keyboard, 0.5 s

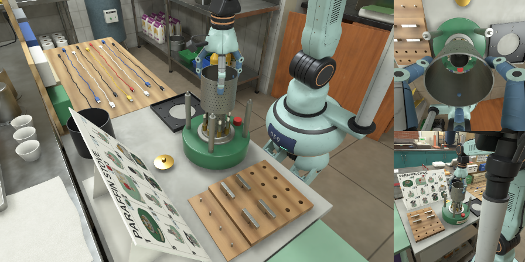R 65 356 661, 1 100 0, 1 0 100, 99, tips 0 -59 147, 50 28 147, -49 28 147. Base. Camera 627, 0 64 77, 100 0 0

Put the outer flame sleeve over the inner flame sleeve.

> f55 w1 x15
